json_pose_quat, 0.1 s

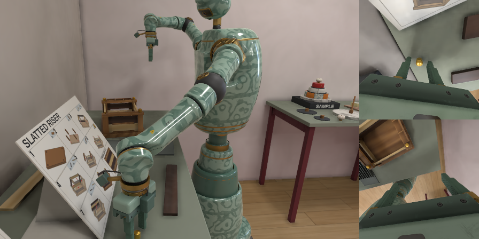R 361 -343 372, 0 -1 -100, -1 -100 1, 110. L 381 683 23, 0 0 -100, -54 -84 0, 41. Base. Camera 336 1198 485, -10 -95 -31, -99 9 4
{"right": {"position": [0.361, -0.343, 0.372], "rotation": [0.004, 1.000, -0.005, -0.002], "gripper": 0.110}, "left": {"position": [0.381, 0.683, 0.023], "rotation": [0.001, 0.960, -0.279, -0.001], "gripper": 0.041}, "base": [0.000, 0.000, 0.000]}

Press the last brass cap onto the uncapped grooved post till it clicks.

{"left": {"gripper": 0.009}}
